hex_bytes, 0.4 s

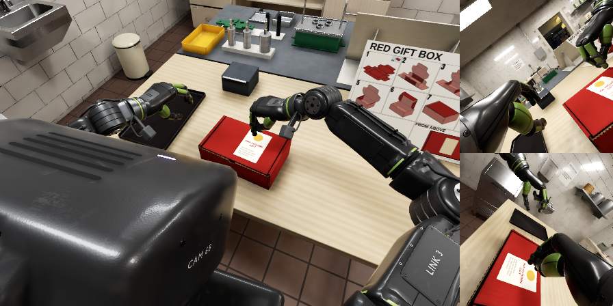R 46 545 529, -21 97 16, -77 -26 58, 0, tips 16 56 119, 25 46 124, 5 40 119, -10 43 56, -22 42 51. L -164 508 593, 36 82 45, -53 57 -63, 36, tips 15 -21 124, 23 -72 125, 6 -73 125, -10 -41 66, -22 -39 59. Base. Camera 1549, -4 77 64, 100 5 0

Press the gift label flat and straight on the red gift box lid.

736820A808067FA81BFFF8008008008008008008008008008008008008008008007FC7FF8048008008009FC800800800800800800800800800800800800800800800800800800
